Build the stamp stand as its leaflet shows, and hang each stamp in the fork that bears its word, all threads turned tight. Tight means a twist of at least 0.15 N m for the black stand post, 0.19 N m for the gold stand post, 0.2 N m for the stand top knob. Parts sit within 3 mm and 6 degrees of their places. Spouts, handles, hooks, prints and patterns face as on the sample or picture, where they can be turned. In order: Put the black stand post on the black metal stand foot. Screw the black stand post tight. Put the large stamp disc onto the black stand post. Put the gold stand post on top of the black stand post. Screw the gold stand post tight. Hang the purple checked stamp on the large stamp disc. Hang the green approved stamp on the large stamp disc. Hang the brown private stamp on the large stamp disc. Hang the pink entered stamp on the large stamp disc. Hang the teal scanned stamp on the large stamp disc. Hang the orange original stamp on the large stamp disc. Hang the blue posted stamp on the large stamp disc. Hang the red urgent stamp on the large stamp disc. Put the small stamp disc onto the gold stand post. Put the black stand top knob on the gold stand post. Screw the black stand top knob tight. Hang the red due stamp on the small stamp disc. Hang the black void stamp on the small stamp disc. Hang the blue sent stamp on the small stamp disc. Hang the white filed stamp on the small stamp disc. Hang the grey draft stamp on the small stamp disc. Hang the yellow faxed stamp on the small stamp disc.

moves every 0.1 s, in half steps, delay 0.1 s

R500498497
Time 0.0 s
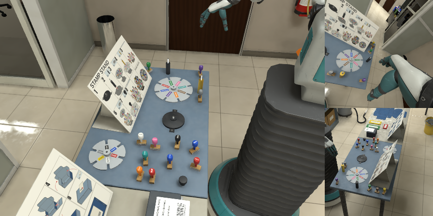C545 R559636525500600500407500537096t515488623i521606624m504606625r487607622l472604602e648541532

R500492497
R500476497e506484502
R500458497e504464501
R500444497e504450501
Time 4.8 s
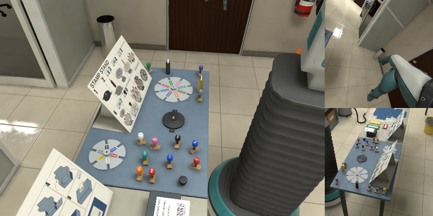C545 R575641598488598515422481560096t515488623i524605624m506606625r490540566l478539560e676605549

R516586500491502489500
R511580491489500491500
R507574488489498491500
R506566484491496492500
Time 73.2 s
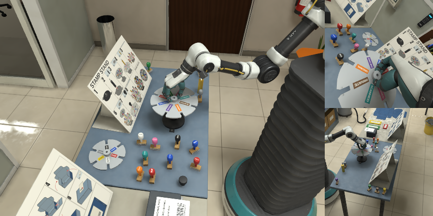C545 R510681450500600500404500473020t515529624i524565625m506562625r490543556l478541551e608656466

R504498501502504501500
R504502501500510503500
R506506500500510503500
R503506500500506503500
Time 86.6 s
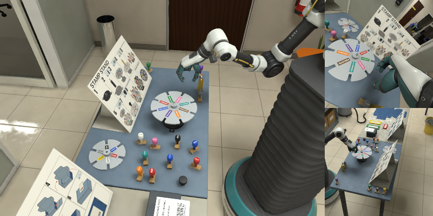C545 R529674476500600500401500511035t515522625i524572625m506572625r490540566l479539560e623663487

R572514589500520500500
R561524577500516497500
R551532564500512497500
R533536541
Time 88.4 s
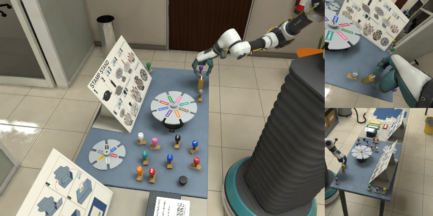C545 R548686500500600500404500527035t515522625i524572625m506572625r490540566l479539560e645651525

R500508497
R500518497
R500530497
R500536497
R500538497
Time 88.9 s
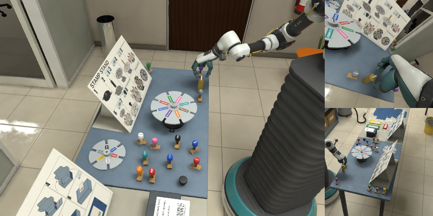C545 R548689500500600500404500527035t515522625i524572625m506572625r490540566l479539560e646653522

R500536497t500507500i500494500m500494500
R500528497t500504499i500497500m500498499
R501522498t501515497i499493499m500493498r500501498l500501498
R500512497t500505500i500495500m500495500r500501500l500501500
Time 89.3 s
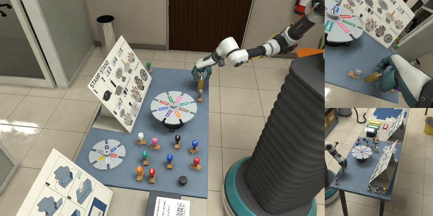C545 R548697500500600500404500527027t515526625i524568625m506568625r490540566l479539560e648656518

R501506498t499497501m500497501
Rt500504499i500499500m500499500
Rt502520493i499494498m500494497r500500497l500500498
Rt504532486i498488495m499488494
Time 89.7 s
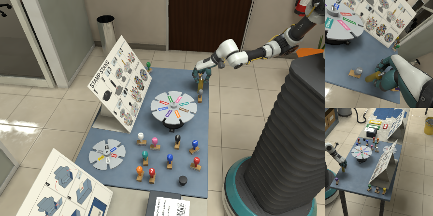C545 R548699500500600500404500527021t515528624i524564625m506565625r490541566l478540560e649657517

Rt503531486i498486494m499486493l501500497
Rt503530487i498483494m499483493r500500497l501501498
R498486496502498501500l501501498
R495468496502496501500r499500497l500500498
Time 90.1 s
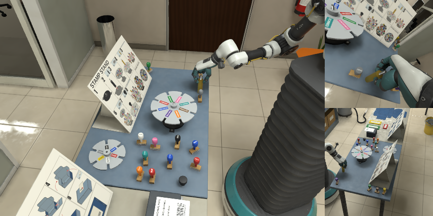C545 R548699500500600500404500527017t516533623i524565625m505566625r491541562l479540556e649657517

R485446493500486500500i497485495r499500497l500500498
R470424486500472500500t502523491i497489497m501487495l500500498
R451416477500454500500t502524491r500501497l500501498
R437420466500440500500t502527489i497487496m501485494l500501498
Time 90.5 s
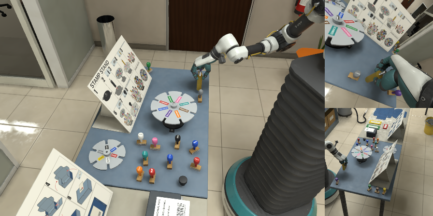C545 R545690499500600500402500518016t516533623i525564625m505565625r490540559l479540554e644653522

R431430458500432500500t503530486i497484494m500483492l500501498
R429438451500430500500r500501499
R427446447500428500500
R427454441500428500500r500502499
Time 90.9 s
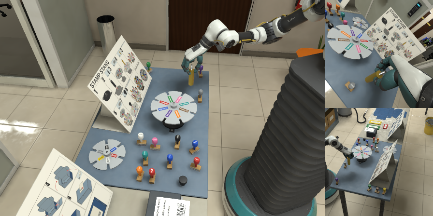C545 R532676492500600500403500474016t516533623i524564625m505566625r490542557l478542551e628646526

R421458439500428500500
R415460439499432502500
R414462438499432502500
R422466435500430503500
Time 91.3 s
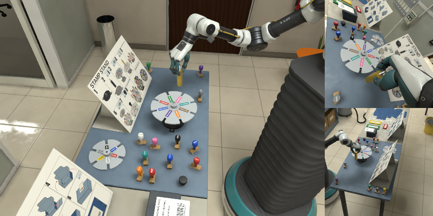C545 R516669481501600500426501432016t516533623i524564625m505566625r490543556l478542551e606646509

R443470431500426503500
R471474432500424503500
R496478434500424503500
R516482435500424503500
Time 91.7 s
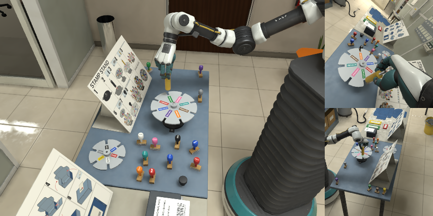C545 R504664468501600500468500405016t516533623i524564625m505566625r490543556l478542551e585634489

R524488440502428501500
R526494447500436500500
R524500452500446500500t502529487
R522504464500458500500
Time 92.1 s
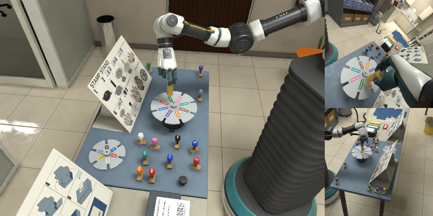C545 R507662456500600500517500401016t516533623i524564625m505566625r490543556l478542551e577624476

R519508474500470500500
R513510487500482500500
R506506492
hold
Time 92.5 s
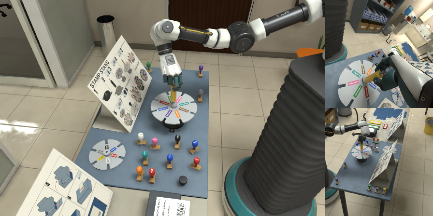C545 R510664450500600500539499408016t516533623i524564625m505566625r490543556l478542551e575620470

hold
hold
hold
R506496500
R507496501
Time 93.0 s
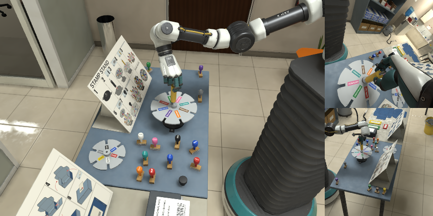C545 R510665450500600500540500408016t516533623i524564625m505566625r490543556l478542551e575620470

R509496502
hold
R504494498
hold
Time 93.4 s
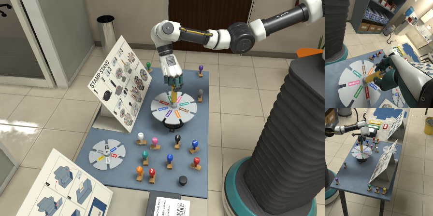C545 R510665450500600500539500408016t516533623i524564625m505566625r490543556l478542551e576621471

hold
R504496498
R504500501496500499500
R503506503494500498500
R503508503494500498500
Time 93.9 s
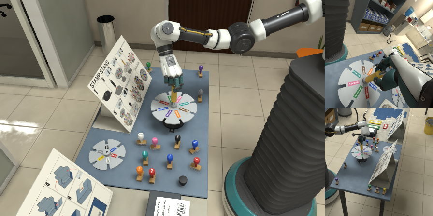C545 R510665450501600499540499408016t516533623i524564625m505566625r490543556l478542551e576621471

R503508500
R504508498
R504508498
R504508498
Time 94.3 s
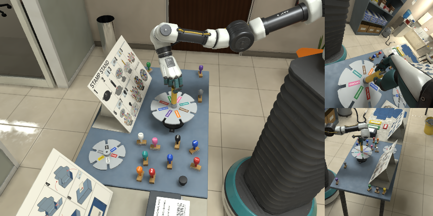C545 R510668451502600496540496408016t516533623i524564625m505566625r490543556l478542551e575619471

R504506498
Rm500482491
R504496498
hold
